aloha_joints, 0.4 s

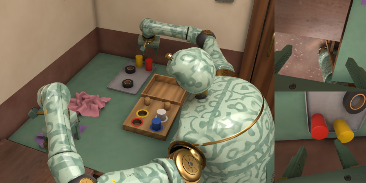R joints 125 63 -99 78 111 -114 -58, 617 -535 115, 14 -36 -92, 95 32 2, 58. L joints 146 59 -100 103 164 -135 96, 502 317 224, 0 0 -100, 0 -100 0, 110. Torso joints 139. Base. Camera -40 808 955, 39 -70 -59, -88 -47 -3
[2.551, 1.026, -1.752, 1.795, 2.859, -2.356, 1.678, 1.00, 2.184, 1.092, -1.736, 1.353, 1.937, -1.981, -1.010, 0.52, 0.139, 0.000, 0.000, 0.000]

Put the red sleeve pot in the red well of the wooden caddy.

[2.551, 1.025, -1.752, 1.794, 2.859, -2.356, 1.678, 1.00, 2.161, 1.096, -1.735, 1.359, 1.909, -1.950, -1.016, 0.52, 0.139, 0.000, 0.000, 0.000]
